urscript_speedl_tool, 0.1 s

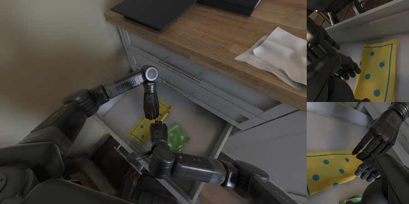R -29 586 122, -2 99 10, -8 -10 99, 54, tips 15 12 124, 21 81 125, 4 81 125, -12 82 121, -28 84 109. L -63 592 252, 0 100 -3, 0 3 100, 54, tips 15 -12 124, 21 -81 126, 4 -81 125, -13 -82 121, -27 -84 109. Base. Head 14 46. Camera 1153, -6 88 46, 100 7 0

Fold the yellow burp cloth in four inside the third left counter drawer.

speedl(in_tool([-0.001, 0.058, 0.022, 0.10, 0.00, 0.64]), a=5) # right
rq_move(112) # right
set_thumb([0.000, 0.000, 0.000]) # right
set_index([0.000, 0.000, 0.000]) # right
set_middle([0.000, 0.000, 0.000]) # right
set_ring([0.000, 0.000, 0.000]) # right
set_little([0.000, 0.000, 0.000]) # right
speedl(in_tool([0.060, 0.007, 0.022, -0.05, 0.05, 0.69]), a=5) # left
rq_move(112) # left
set_thumb([0.000, 0.000, 0.000]) # left
set_index([0.000, 0.000, 0.000]) # left
set_middle([0.000, 0.000, 0.000]) # left
set_ring([0.000, 0.000, 0.000]) # left
set_little([0.000, 0.000, 0.000]) # left
set_base([0.000, 0.000, 0.00])
set_head([0.00, 0.00])
